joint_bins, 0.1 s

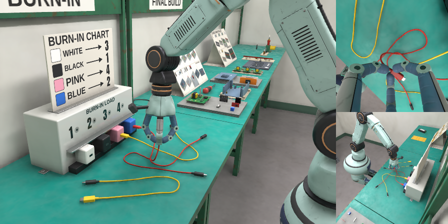R joints 28 16 109 15 48 51, 385 -179 854, 2 11 -99, 2 -99 -11, 10, tips 0 -15 132, 12 3 134, -11 3 134. Torso joints 155. Base. Camera 351 603 1254, 1 -93 -36, -100 -2 3

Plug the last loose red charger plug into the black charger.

126 134 119 127 135 105 0 128 128 128 128 128 128 128 128 128 128 128 128 128
